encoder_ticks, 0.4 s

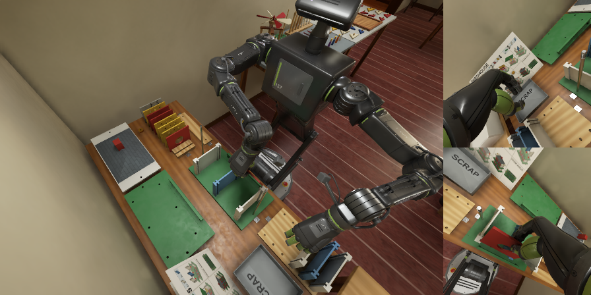R joints 97 -8 -95 69 87 -87 77, 447 132 260, -44 -5 -90, 90 -1 -44, 1, tips 15 38 124, 24 54 125, 7 55 126, -10 43 56, -22 42 51. L joints 72 78 -65 100 84 -62 7, 502 400 290, 0 -1 -100, -97 26 0, 20, tips 15 -29 125, 23 -65 125, 6 -64 125, -10 -40 66, -22 -39 60. Torso joints 458. Base. Camera 779 336 939, -39 -42 -82, -76 64 4
3147,1958,966,2838,3035,1062,2919,1,15,38,124,24,54,125,7,55,126,-10,43,56,-22,42,51,2870,2930,1312,3181,3000,1346,2128,20,15,-29,125,23,-65,125,6,-64,125,-10,-40,66,-22,-39,60,458,0,0,2048

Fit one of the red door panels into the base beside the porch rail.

3128,1955,980,2837,3013,1042,2921,0,16,53,119,22,47,122,5,47,122,-11,42,56,-22,42,51,2871,2930,1313,3180,3001,1344,2128,21,15,-29,125,23,-65,125,7,-65,126,-10,-40,66,-22,-39,60,457,0,0,2048
